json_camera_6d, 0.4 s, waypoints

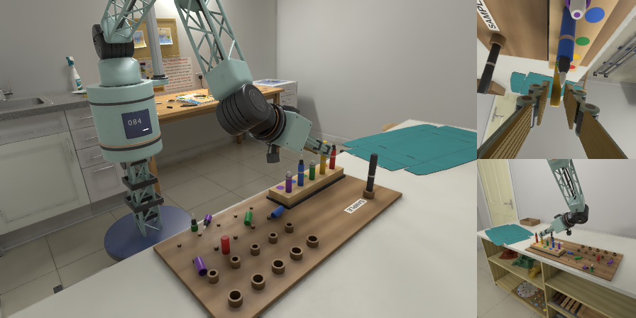R 239 -29 836, 68 22 70, -65 -27 72, 28. Base. Camera 440, -5 -92 -39
{"arm": {"position": [0.239, -0.029, 0.836], "rotation": [-0.342, 0.939, 0.043, -0.645, -0.268, 0.716], "gripper": 0.028}, "base": [0.000, 0.000, 0.000]}

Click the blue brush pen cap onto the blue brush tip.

{"arm": {"position": [0.228, -0.071, 0.809], "rotation": [-0.337, 0.941, 0.024, -0.664, -0.256, 0.703], "gripper": 0.028}, "base": [0.000, 0.000, 0.000]}
